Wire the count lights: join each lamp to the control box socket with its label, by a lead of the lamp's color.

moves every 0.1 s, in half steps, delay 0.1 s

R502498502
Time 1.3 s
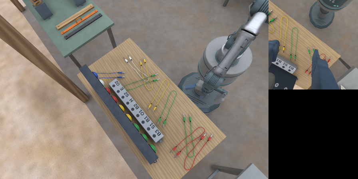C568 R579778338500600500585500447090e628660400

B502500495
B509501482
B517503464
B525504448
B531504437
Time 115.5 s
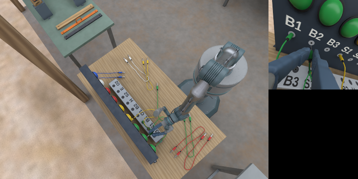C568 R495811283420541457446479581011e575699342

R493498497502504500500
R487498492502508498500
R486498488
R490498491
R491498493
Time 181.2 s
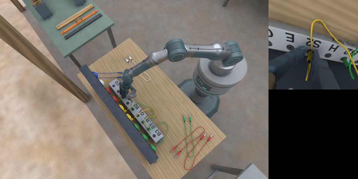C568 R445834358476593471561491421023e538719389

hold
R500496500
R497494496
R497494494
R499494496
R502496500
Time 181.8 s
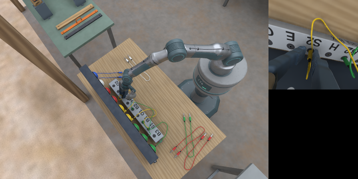C568 R444833358476593471561491421023e537719389

hold
hold
R502496500500500500477
hold
hold
hold
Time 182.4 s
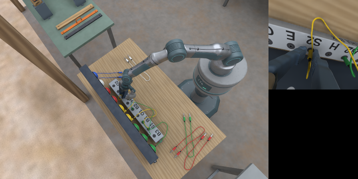C568 R444833358476593471561491421013e537719389

hold
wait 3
R504502499
R504506499500500498500
R504512499
R504516499
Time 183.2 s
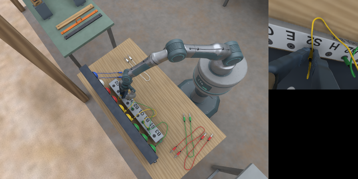C568 R444833358476593470561491422011e537720389

R506520499502500498500
R506526499
R506528499
R508530499503500495500
R508532499501500494500
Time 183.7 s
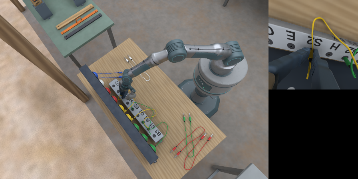C568 R443834358475592471561492421011e537721388

R508534499496500490500
R508536499
R508538499501500494500
hold
R508538499
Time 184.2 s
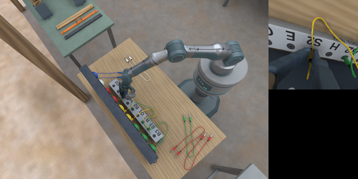C568 R443834358476592470561491422011e536722389

hold
hold
R508538499503500495500
hold
R508540499501500492500
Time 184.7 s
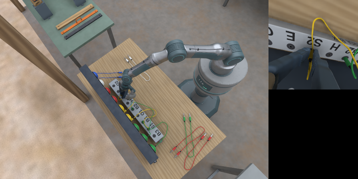C568 R443834358475593471561492421011e537721388

R508540499496500490500
R508540499498500490500
R508542499501500494500
R508542499503500493500
hold
